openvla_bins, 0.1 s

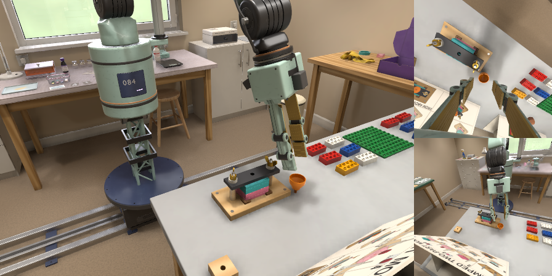R 222 42 682, 29 90 31, 62 -43 66, 60. Camera 500, -3 -87 -49

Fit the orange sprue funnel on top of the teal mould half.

129 134 132 125 124 126 87
